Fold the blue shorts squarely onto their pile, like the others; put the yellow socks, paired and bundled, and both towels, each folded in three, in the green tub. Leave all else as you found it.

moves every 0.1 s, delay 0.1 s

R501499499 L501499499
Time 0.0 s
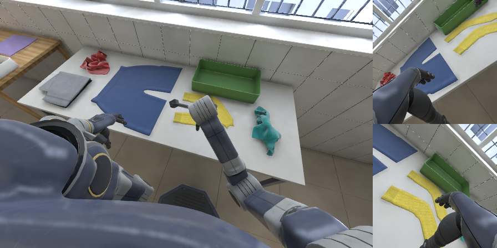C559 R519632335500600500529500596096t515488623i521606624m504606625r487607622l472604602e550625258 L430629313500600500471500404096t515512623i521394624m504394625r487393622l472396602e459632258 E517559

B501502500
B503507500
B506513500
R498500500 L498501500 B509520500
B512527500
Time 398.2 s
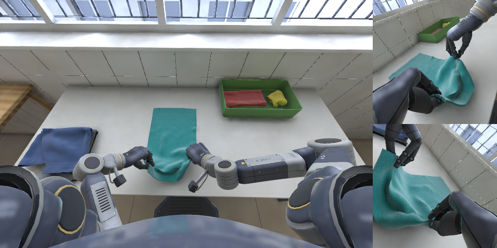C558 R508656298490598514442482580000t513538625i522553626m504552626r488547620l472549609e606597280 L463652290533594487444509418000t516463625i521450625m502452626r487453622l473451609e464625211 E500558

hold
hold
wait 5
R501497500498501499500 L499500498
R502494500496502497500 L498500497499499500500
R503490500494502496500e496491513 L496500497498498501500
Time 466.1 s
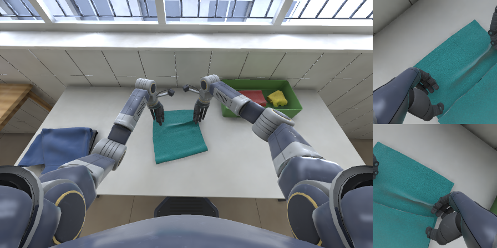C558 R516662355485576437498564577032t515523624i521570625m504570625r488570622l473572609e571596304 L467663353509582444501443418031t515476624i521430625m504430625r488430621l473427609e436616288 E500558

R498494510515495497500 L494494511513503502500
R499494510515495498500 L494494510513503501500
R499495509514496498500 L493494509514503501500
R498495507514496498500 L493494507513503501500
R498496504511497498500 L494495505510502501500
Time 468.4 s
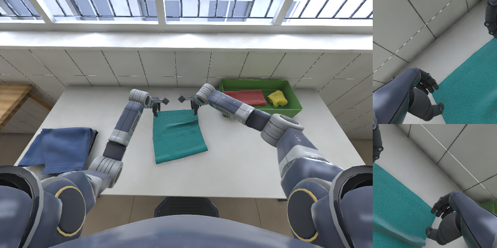C558 R514663373499599490484510598032t515523624i521570625m504570626r488570622l473572609e578598300 L460664370501600492494492401031t515476624i521430625m504430625r488430621l473427609e433623275 E500558

R499514505512497500500 L499514505510501501500
R499515503507498500500 L499517504507501500500
R500517502 L500518503
R500515502 L500515501
R500511501 L500510500
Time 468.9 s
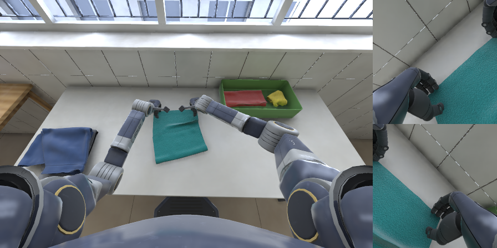C558 R514672377500600503480497598032t515523624i521570625m504570626r488570622l473572609e577603297 L459673373500600504492504400031t515476624i521430625m504430625r488430621l473427609e433625270 E500558

R500505499 L500504499
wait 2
R501503499500500500500
L500503499t501500500
Rt500503501i500496500m500496500r500496500l500496500 Lt500497500i500504500m500504500r500503500l500504500
R501503498t500504500i500495500m500495500r500495500l500495500 L500503498t500496500i500505500m500505500r500504500
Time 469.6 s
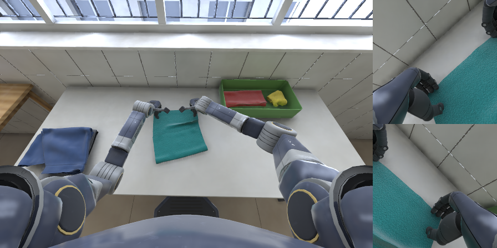C558 R514674377499600504480496598031t515524624i521570625m504570625r488570622l473572609e576604298 L459674374501600504492504400031t515476624i521430625m504430625r488430621l473427609e433625271 E500558

R501503497t500504500i500495500m500495500r500495500l500495500e501499500 L500503496i500505500m500505500r500504500l500505500
R501504496t500506500i500495500m500495500r500495500l500495500e501500500 L500503495t500496500i500505500m500505500r500504500l500505500
R501504496i500495500m500495500r500495500l500495500e502501498 L500503496t500496500i500505500m500505500r500504500l500505500
R501503495t500505500i500495500m500495500r500495500l500495500 L500503496i500505500m500505500r500504500l500506500
R502504495t501505500i500494500m500494500r500495500l500495500 L500503495t501496500i500506500m500505500r500504500l500506500
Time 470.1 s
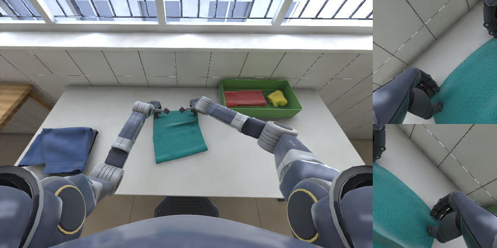C558 R514673377499600504480496598019t514528625i521562626m504563626r487562622l472564609e577603298 L459674373501600504492505400019t514471624i521437626m504437625r488436621l472435609e434626270 E500558

R502504495t501505500i500494500m500494500r500495500l500495500 L499503495i500506500m500506500r500504500l500506500
R502504495t501505500i500494500m500494500r500495500l500495500 L499503494t501496500i500507499m500506499r500504500l500506500
R502504495t500505500i500493500m500493499r500495500l500495500 L500503494t500496500i500508499m500507499r500504500l500506500
R502504495t500505500i500493499m500493499r500495500l500495500 L500503495t500496500i500507499m500507499r500504500l500506500
Rt500505500i500492498m500493499r500494500l500495500 Lt500496500i500506499r500504500l500506500
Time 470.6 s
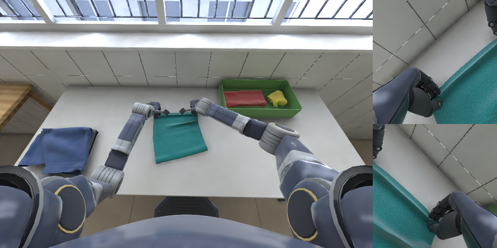C558 R514673375499600504479496598005t515535625i521555626m504556626r487555622l472557609e578604296 L459674371501600505492505400007t515467624i521445626m504444626r488442621l472444610e434627268 E500558

Rt500502500i499496499m500492499r500494500l500495500 Lt500495500i500507498m501506499r500504500
Rt500509497i499492497m501495497l500496500 Lt500499500m501506499r500504500
Rt502522491i498485494m501492495 Lt499497499i499503499m500502499r500506500
Rt504533485i498479491m501489494 Lt500485495i499508497m500505497r500506500
Rt504535483i497478490m501488494 Lt502472489i498514494m501508495
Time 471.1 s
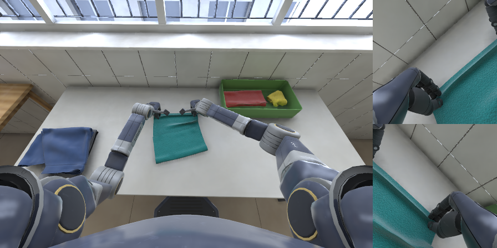C558 R514673374499600504479495598002t515536625i522553626m504553626r487547622l472550609e578604296 L459673371501600505492505400003t516467625i521449626m504448626r488449622l472450610e434627267 E500558

Lt504465484i498518491m501511494l501501500
hold
L499503498i499518492
R501501499 L499501498
R501498499500500500500 L500497497499499500500m502511495
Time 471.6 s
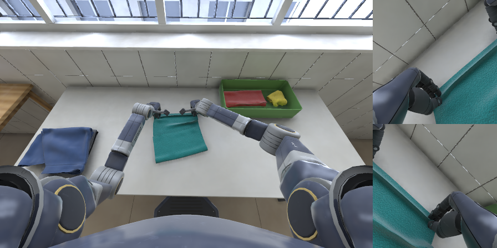C558 R514673374499600504480495598000t516537625i522552626m504552626r487547622l472549609e578604296 L459674371501600505492505400000t516464624i521449625m503448626r488453621l473451610e434627268 E500558

R500493499501499500500 L500493497500498500500t503467484i498519491
R500488499 L500488496
R500485499501498500500 L500486494501499501500
R498485499501497500500 L500486494502498501500m501511494
R497485500501497501500 L499486493502498500500
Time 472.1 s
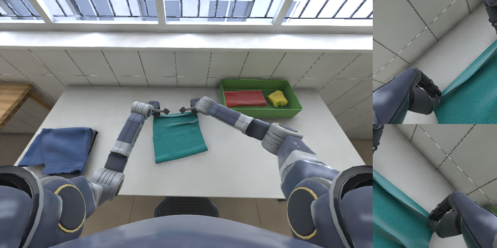C558 R514669374499600505478495597000t516537625i522552626m504551626r487547622l472549609e580603295 L459669369500600505494505400000t516463624i521449626m504449626r488453621l473451610e434628265 E500558

R497486500501498501500 L498487493501498500500
R497487500502497500500e503493504 L498488492501498500500t503467484
R497487499502497500500 L498487491501498500500
R497487498501497501500 L499487490501498500500
R497488498501497501500 L499488491502497500500
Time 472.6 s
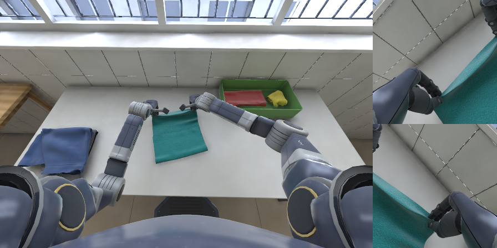C558 R512662374498600508473492596000t516537625i522552626m504551626r487547622l472549609e582601297 L458662365500600508498508400000t517463624i522449626m507449626r488453621l473451610e436629261 E500558

R498489497502498500500 L499489491502497500500
R499489496502498500500 L500489490501498500500
R499489494501498501500 L499488490501498500500
R499489493501498501500 L500489490502498500500
R499490492502497501500 L500489489502498500500
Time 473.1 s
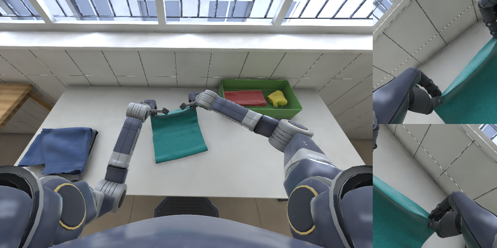C558 R511656373496599510469489594000t516538625i522552626m504551626r487547622l472549609e585600296 L458656361500599511503511401000t517463624i522449626m507449626r488453621l473451610e438631257 E500558

R499491491502497500500 L500490489501498500500
R499493492 L500492491501498500500
R500495494501499500500 L500495493
Re503497501
hold
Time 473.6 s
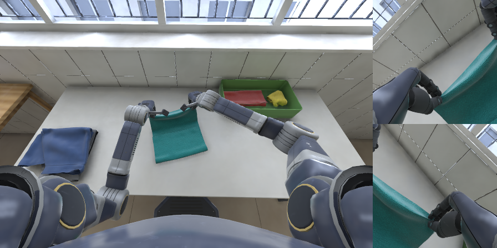C558 R510651370495599513465486593000t516538625i522552626m504551626r487547622l472549609e588600294 L458651356499599513506513401000t517463624i522449626m507449626r488453621l473451610e440632252 E500558

hold
L500499499
hold
hold
R500499499 Le505500500
hold
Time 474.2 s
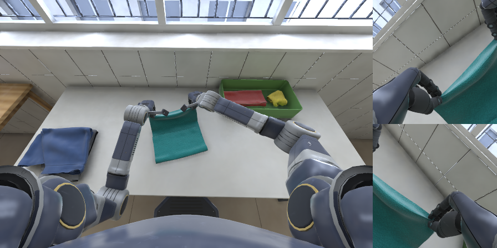C558 R510651370495599513465486593000t516538625i522552626m504551626r487547622l472549609e588599295 L458651356499599513506513401000t517463624i522449626m507449626r488453621l473451610e440632252 E500558

Le510501499
hold
Le510501499
hold
Le509501500
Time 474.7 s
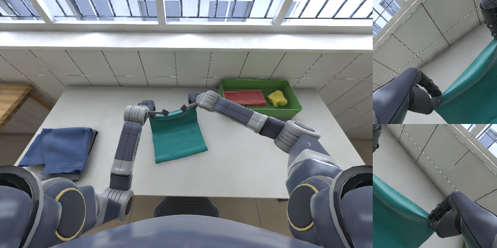C558 R510651370495599513465486593000t516538625i522552626m504551626r487547622l472549609e588599295 L458651356499599513506513401000t517463624i522449626m507449626r488453621l473451610e445632251 E500558

Re498504498
Re494514492
Re490522487
Re487524485
Re485524485
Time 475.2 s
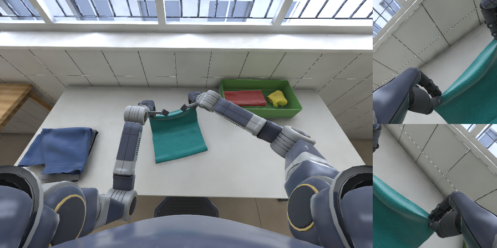C558 R510651370495599513465486593000t516538625i522552626m504551626r487547622l472549609e586605291 L458651356499599513506513401000t517463624i522449626m507449626r488453621l473451610e447632251 E500558

Re483522485
R500499499e482520486
Re481518487
Re481516487
Re481514488
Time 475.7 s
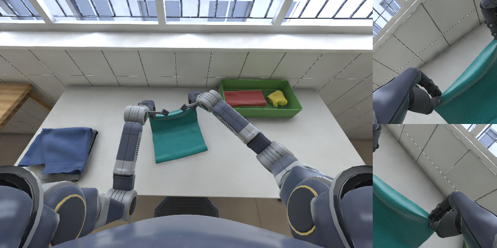C558 R510651370495599513465486593000t516538625i522552626m504551626r487547622l472549609e577616283 L458651356499599513506513401000t517463624i522449626m507449626r488453621l473451610e447632251 E500558

R500498496 L501498496501499500500
R501496493501500501500e496507491 L501496493502499500500
R503493489502499501500 L502493488502499501500
R503491484503498501500 L503491483502499501500
R503491482503499501500 L504491481503499500500
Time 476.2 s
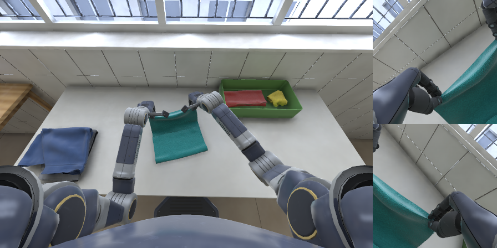C558 R511649367494599514464484592000t516538625i522552626m504551626r487547622l472549609e572622276 L458650353499599515507515401000t517463624i522449626m507449626r488453621l473451610e448633248 E500558

R503493482502499501500 L504492481503499500500
R503496482502498501500 L503495481503498500500
R504498481503498501500 L504498481503498500500
R505499481503499501500 L505499481503499501500
R505500480503500501500 L505500480504500501500
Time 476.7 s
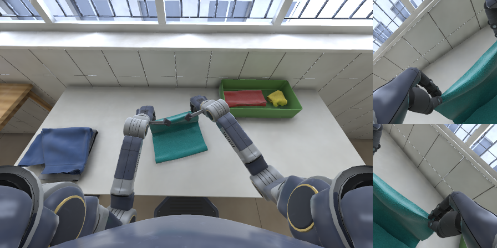C558 R513646358492598520462479590000t516538625i522552626m504551626r487547622l472549609e572627265 L460646344498598521510521403000t517463624i522449626m507449626r488453621l473451610e449633237 E500558

R505501479504499501500 L504501479504500500500
R505501479504499502500 L505501479504500500500
R505501480504500502500 L506501480504499500500
R505502480503500501500 L506502480504499500500
R505502480503499501500t503533484 L505502481504500501500e496491474
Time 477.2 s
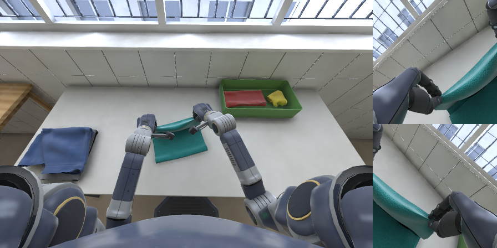C558 R515647347489596527462471588000t516538624i522552626m504551626r487547622l472549609e563632245 L463647333497596528511528405000t517462624i522449626m507449626r488453621l473451610e449630222 E500558

R505502481504499502500 L505502481504500501500
R505503483504500502500 L504504482504499500500
R504505484505500502500 L504506483505499500500
R504509484505499502500e470488471 L504509485506500501500
R504513484505499502500 L504513485506500501500
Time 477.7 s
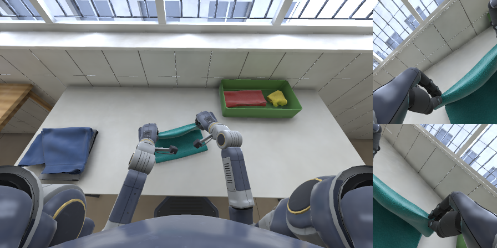C558 R518649338485593534463463585000t516538624i522552626m504551626r487547622l472549609e543630225 L466649324496593536511536408000t516462624i522449626m507449626r488453621l473451610e448624207 E500558

R505515486505500502500 L503515485506500501500
R504516486505500502500 L504516486506500501500
R504516486505500502500e503492479 L504515486506500501500e515484481
R504515486506500502500 L504514486506500501500e518484483
R504514486505500502500 L504514486505500500500e515486487
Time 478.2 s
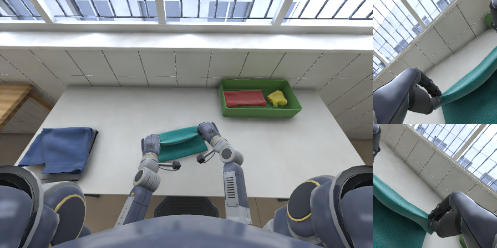C558 R520657331481588543464453581000t516538624i522552626m504551626r487547622l472549609e537624213 L467657317494588547510547412000t516462624i522449626m507449626r488453621l473451610e454615195 E500558

R504514487505500502500 L504516486504500500500e495493492
R503515489506500502500 L503516488506500501500
R502516489506500502500 L502516490507500501500
R502514491505500502500 L502513493507500500500
R502511495504500502500 L501510495505500500500
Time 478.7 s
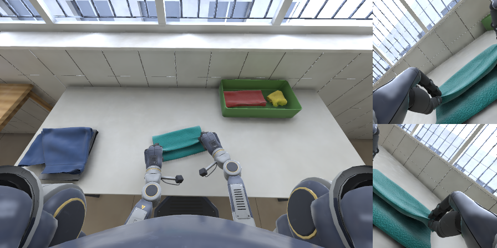C558 R522665325477583552467444575000t516539624i522553626m504551626r487547622l472549609e543622205 L469665311493583556509556418000t516462624i522450626m507448626r488453621l473451610e447613192 E500558

R502507497 L501506497
R501502499501500501500 L501502498501499500500i498514493
Lt503470485
hold
hold
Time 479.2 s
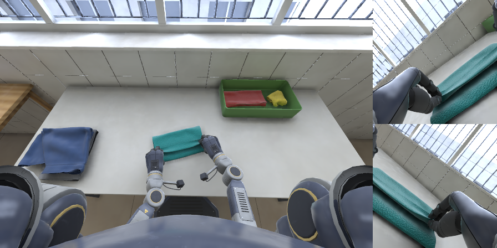C558 R522668323476580555468440573000t516539624i522553626m504551626r487547622l472549609e543621204 L470668309493580560510560421000t516460624i521453625m506448626r488453621l473451610e442614193 E500558

hold
L500500500
R500500500 L500500501
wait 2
Lt503471486
R500499500t502527488i497483493m500494496r500504501l499503501 L500498499t502476489i498510495m498508495r499496501l498496500
R500497500t500505497i499502499m499509499r499517502l497513502 L500497499t500496497i500492501m498492499r499486502l496485502
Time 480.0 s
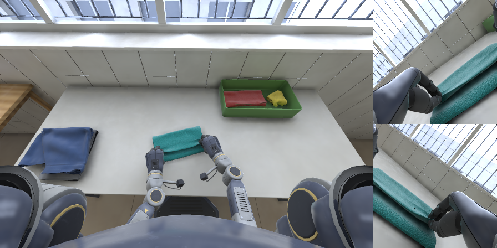C558 R522668324476580555468440573000t516539624i522553626m504551626r487547622l472549609e543621204 L470668309493580560510560421000t516460624i521453625m506448626r488453621l473451610e442614194 E500558

R500496500t499481501i499521501m500524500r499528501l499526501 L500497500t499519501i501473502m498481500r499471501l498474501
R500497500t499473501i499523500r500526500l501526500 L500497500t500527502i502470501m500478500r500470500l501474500
R500497500t500474501i499520499m501514500r501514498 L500496500t499527501i501476499m500483499r501482499
R500496500t500488499i499511498m500510499r501508498l502509498 L500496500t500513500m500489499r501493498l502491498
R500496499t500497499m500506499l501505499 L500497500i500497500l501495499
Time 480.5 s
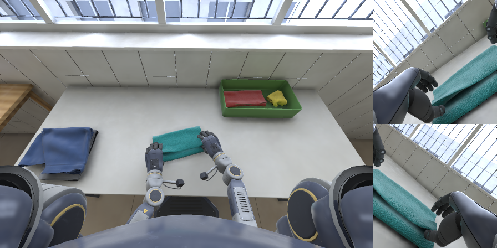C558 R522666324476580555468440573047t515514625i521577626m504575626r487577622l472579610e543621204 L470666309493580560510560421047t515485624i521421625m504424625r487420622l471421610e442613193 E500558

R500497499 L500497499l501497499
R499495499497500499500m500501500 L500495499497501500500r500499500
R499492499495499498500e508501499 L500493499494501499500e521492490
R499490499493499498500e501501501 L500492499492501498500
R501491500492500498500 L500492499491501498500e539489490
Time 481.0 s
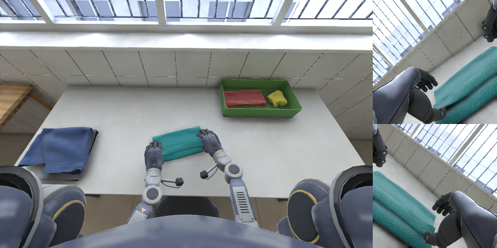C558 R522663323477583551466444576052t515513624i521580625m504580625r488581621l472583610e545621203 L470664309494584555510555417052t515487625i521419626m504420625r487419621l473417609e447612190 E500558

R501491500492500497500 L500491499492501498500e539489494
R500493500492499497500 L498490501493501498500e519496499
R500495500491499497500 L499492502493501498500e491506504
R499495501491500497500 L500495501491502498500e471512508
R499496502490500497500 L500497501489501498500e466516514
